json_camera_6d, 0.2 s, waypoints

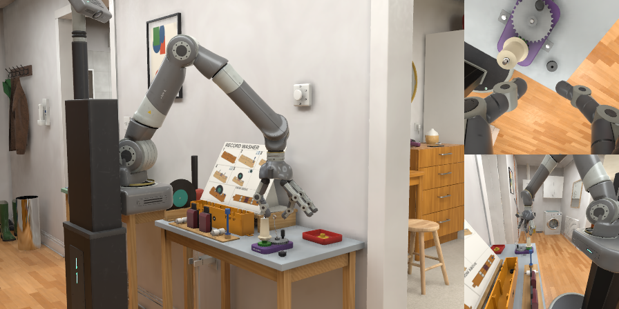R 148 193 1711, 1 100 9, 92 2 -38, 38, tips 0 -32 176, 30 123 159, 0 29 178, -30 122 160. Camera 501, -1 -100 -9
{"arm": {"position": [0.148, 0.193, 1.711], "rotation": [0.384, -0.091, 0.919, 0.923, 0.022, -0.384], "gripper": 0.038, "thumb": [0.000, -0.032, 0.176], "index": [0.030, 0.123, 0.159], "middle": [0.000, 0.029, 0.178], "ring": [-0.030, 0.122, 0.160]}}

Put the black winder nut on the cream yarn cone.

{"arm": {"position": [0.169, 0.244, 1.696], "rotation": [0.127, -0.093, 0.987, 0.992, -0.007, -0.128], "gripper": 0.037, "thumb": [0.000, -0.031, 0.176], "index": [0.030, 0.124, 0.158], "middle": [0.000, 0.029, 0.178], "ring": [-0.030, 0.124, 0.157]}}
